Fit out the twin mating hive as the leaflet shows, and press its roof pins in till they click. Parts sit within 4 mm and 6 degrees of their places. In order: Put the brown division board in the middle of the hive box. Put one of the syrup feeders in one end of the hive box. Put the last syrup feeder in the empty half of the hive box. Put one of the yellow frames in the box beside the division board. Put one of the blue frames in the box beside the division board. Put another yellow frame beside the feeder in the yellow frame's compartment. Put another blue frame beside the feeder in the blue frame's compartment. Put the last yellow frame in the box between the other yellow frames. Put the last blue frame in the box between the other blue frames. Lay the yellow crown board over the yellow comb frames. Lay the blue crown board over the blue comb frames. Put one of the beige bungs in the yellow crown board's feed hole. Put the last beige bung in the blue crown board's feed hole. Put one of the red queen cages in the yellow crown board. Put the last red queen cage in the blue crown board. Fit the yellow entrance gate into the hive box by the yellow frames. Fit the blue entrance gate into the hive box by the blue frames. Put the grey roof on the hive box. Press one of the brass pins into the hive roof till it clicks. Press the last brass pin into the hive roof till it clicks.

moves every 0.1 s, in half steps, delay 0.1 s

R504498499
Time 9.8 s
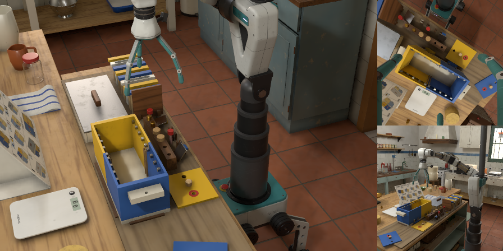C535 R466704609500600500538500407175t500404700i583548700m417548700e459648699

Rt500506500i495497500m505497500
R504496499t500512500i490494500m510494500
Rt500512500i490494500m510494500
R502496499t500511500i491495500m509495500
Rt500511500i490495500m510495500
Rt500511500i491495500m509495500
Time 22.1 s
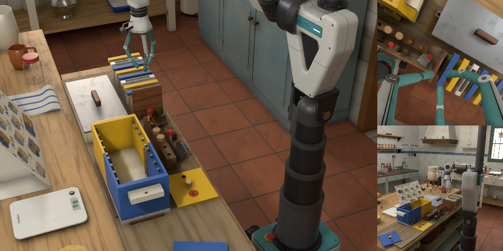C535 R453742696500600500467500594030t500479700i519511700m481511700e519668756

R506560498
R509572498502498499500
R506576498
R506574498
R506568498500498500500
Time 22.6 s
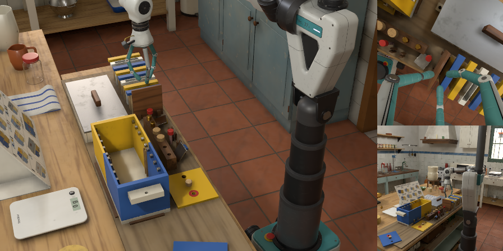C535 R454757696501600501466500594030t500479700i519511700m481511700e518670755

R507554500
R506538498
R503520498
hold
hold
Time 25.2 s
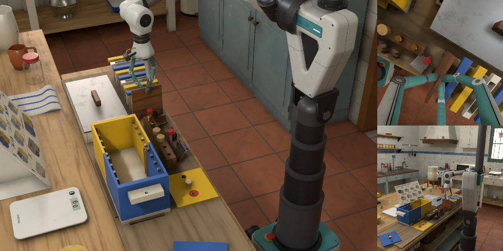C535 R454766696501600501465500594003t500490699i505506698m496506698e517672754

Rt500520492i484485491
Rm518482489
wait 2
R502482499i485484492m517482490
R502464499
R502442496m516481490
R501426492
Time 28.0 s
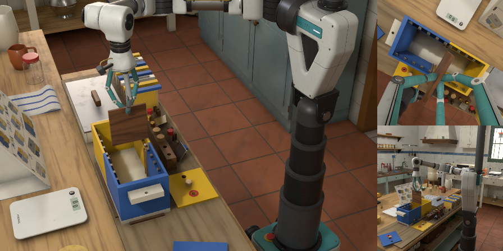C535 R448726600500600501465500594002t500488699i505503698m496503698e473672683

hold
hold
hold
R494504499497498500500i492484494m511481492
R484512499496498501500
R482528499496500501500
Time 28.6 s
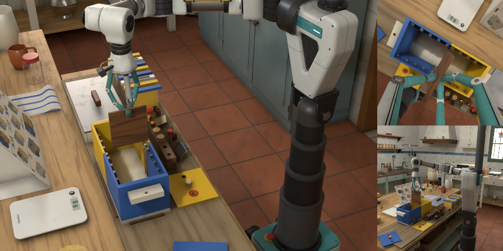C535 R448727599500600499464501593002t500488699i505503698m496503698e473673683

R489536498
R498538497
R503532498
R503524498
R503518500
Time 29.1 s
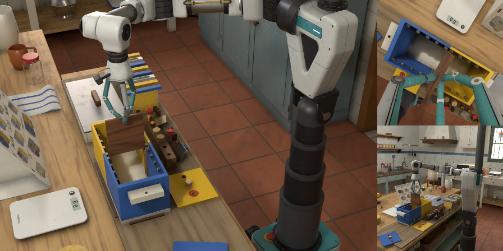C535 R445734599500600498465502594002t500488699i505503698m496503698e473677683

R503510500
hold
hold
hold
R503510498
R503526498
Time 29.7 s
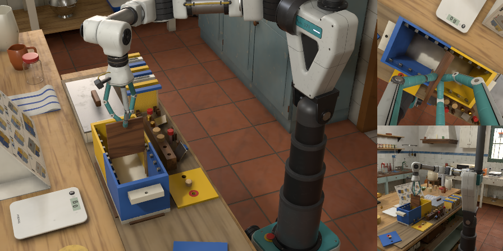C535 R445737599500600498465502594002t500488699i505503698m496503698e473678684

R504552499
R503572500
R503586500
R503588500
R503574498
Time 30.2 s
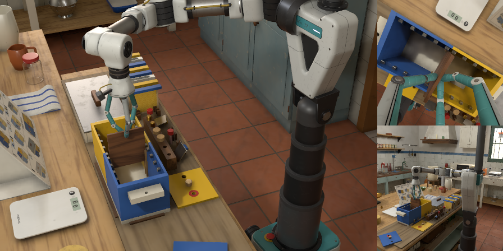C535 R445750599500600498465502594003t500488699i505503698m496503698e474684684

R503556498
R503538498
R503526500
R503514500
hold
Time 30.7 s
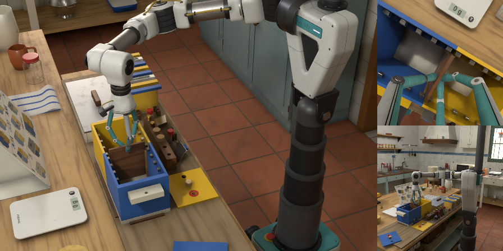C535 R445761599500600498465502594003t500488699i505503698m496503698e474688684

hold
hold
Rt500494499i505503499m495503499
Rt500496498
Rt500496498i504503499
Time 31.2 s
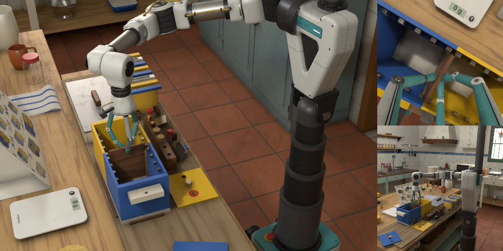C535 R445762599500600498465502594007t500485699i507504697m494504697e475689684

Rt500493500i505503499m495503499
R504498499t500495501i508505501m492504501
Rt500498502i509505503m490505502
hold
hold
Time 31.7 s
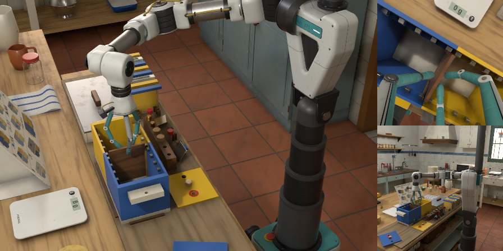C535 R445762599500600498465502594028t500479699i518511699m483510699e475689685

hold
hold
hold
R502482499t500495500i503502500m497502501
R503466500
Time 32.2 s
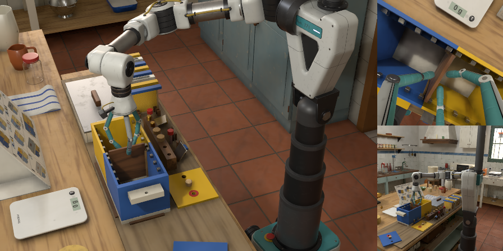C535 R445761599500600498465502594032t500478700i519512699m480512699e475688685

R502448503
R504442515i501500500
R504450548
R500462586
R500480626
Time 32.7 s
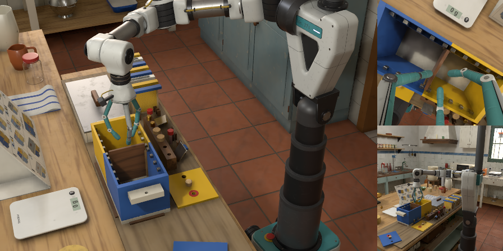C535 R445752605499600498465502594038t500475700i522513699m478513700e475684691

R501494650502500499500
R501502663
R500504666
R502506664
R502508664
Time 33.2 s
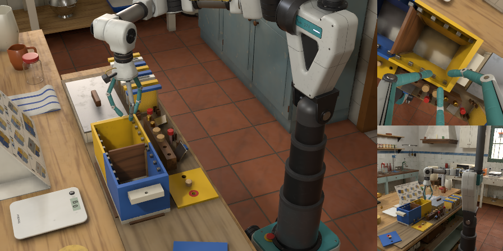C535 R444752639500600498465502594038t500475700i522513699m478513700e485682720

R502510664
R500512666503500500500
R502514664
R501516663
R501520663
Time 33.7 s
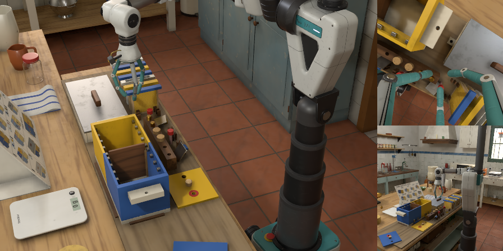C535 R444755675500600499465501594038t500475700i522513699m478513700e503677743

R499522664502500499500
R501526663
R501528660
R502530652503500500500
R501528637e547484529
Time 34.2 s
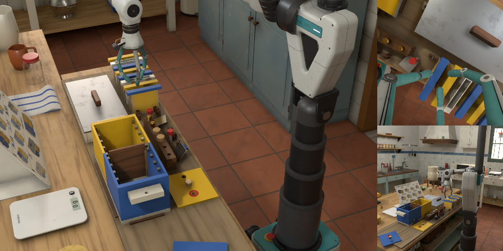C535 R444761710500600499465501593038t500475700i522513699m478513700e519671755

R501522607e533492520
R502514572e521500514
R502504536
R503500513
hold
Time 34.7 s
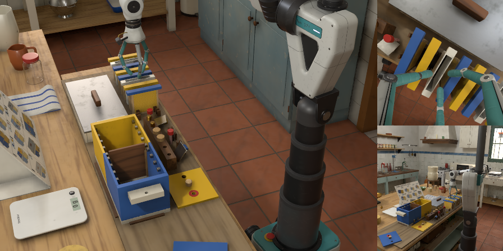C535 R443765725500600500464500593038t500475700i522513699m478513700e524670758

hold
hold
R502510496
R501522494
R501532494
R500530497
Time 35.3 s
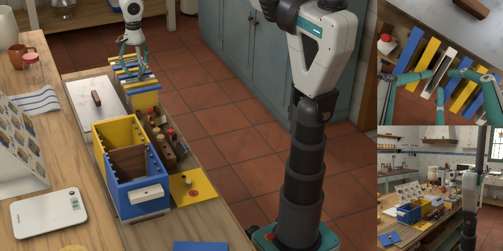C535 R443768725500600500465500594038t500475700i522513699m478513700e523670758

R503522498
hold
hold
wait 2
Rt500505500i496498500m505497500
hold
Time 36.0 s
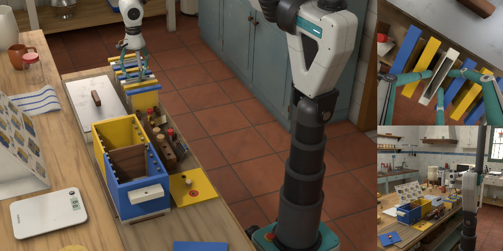C535 R443771725500600500465500593038t500475700i522512699m478513700e522671757

Rt500505500m505497500
Rt500505500i496497500m505497499
Rt500505500m505496499
Rt500506499i497497501m506494498
Rt500508498i497496500m505493498
Ri496495500m504493498
Rt500508498i495494498m503492498
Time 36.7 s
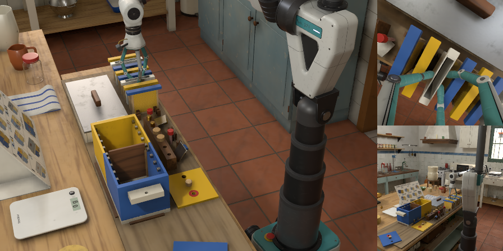C535 R443771725500600500465500593026t500479701i517510701m485510700e522671757

hold
hold
R502482499
R502464499
R502430499
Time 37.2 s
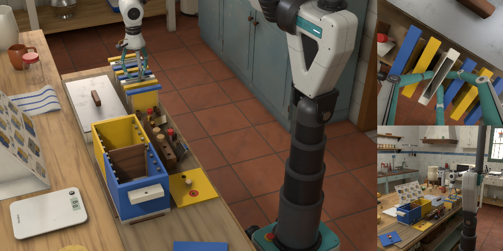C535 R443770725500600500464500593026t500479701i516510700m484509700e522670757

R504404499
R504394499
R503400498
R497408487
R491412472
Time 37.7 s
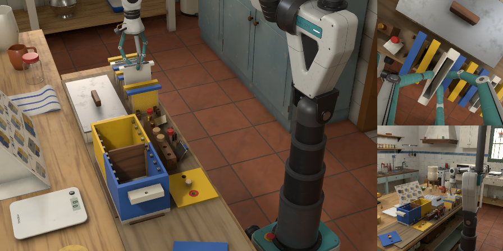C535 R443752725500600500465500593026t500479701i515510700m484509700e525668759

R480412440503500500500
R470416407
R461428376
R459444360
R463460352503500500500
